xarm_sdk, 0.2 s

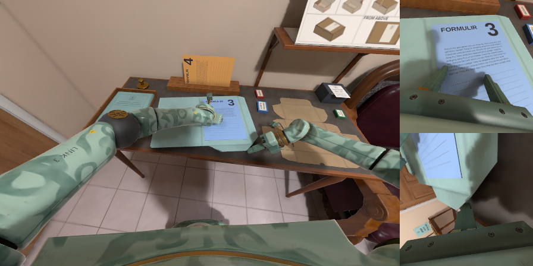R 429 -251 27, -2 74 -67, 7 -67 -74, 0. L 630 -100 43, 61 -30 -74, -44 -90 0, 80. Base. Head -3 54. Camera 149 -4 573, 58 -3 -81, -5 -100 0
right.set_servo_cartesian([428.9, -250.5, 26.8, -132.2, -2.3, 3.4])
right.set_gripper_position(0)
left.set_servo_cartesian([630.4, -100.4, 42.8, 179.8, -42.6, -25.9])
left.set_gripper_position(615)
base.move(0.0, 0.0, 0.0)
head.move(-2.9, 54.4)

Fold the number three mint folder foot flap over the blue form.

right.set_servo_cartesian([440.4, -247.3, 43.3, -132.1, -2.4, 3.3])
right.set_gripper_position(1)
left.set_servo_cartesian([629.7, -100.7, 38.2, 179.0, -42.2, -25.3])
base.move(0.2, 0.1, 0.0)
head.move(-3.1, 54.3)
